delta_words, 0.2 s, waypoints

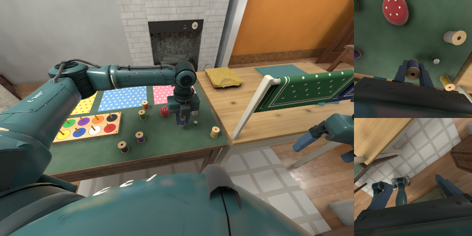R 403 325 165, 0 100 0, 97 0 -26, 110. L 21 402 346, -1 100 -1, 99 1 17, 28. Base. Head 15 48. Camera 1242, 0 74 67, 100 0 0

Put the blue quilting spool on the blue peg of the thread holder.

R right 0 L left 30 up 26 away 1 tipaway 0 close 4
